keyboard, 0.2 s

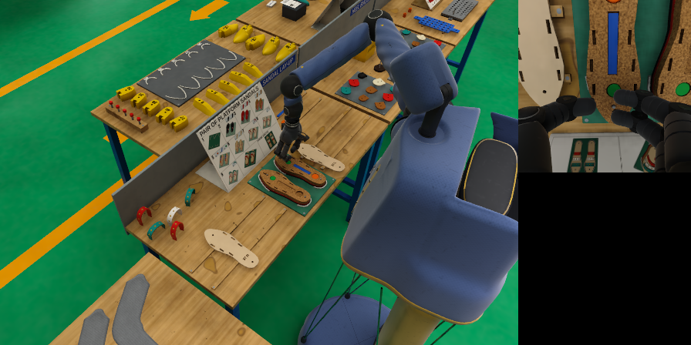R 140 1415 1376, 0 100 0, -66 0 -75, 21, tips 0 -23 158, 15 21 160, -15 20 160. Base. Camera 1484, 0 74 67, 100 0 0

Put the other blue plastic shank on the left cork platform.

> d5 r7 w32 e8 index 0 0 -1
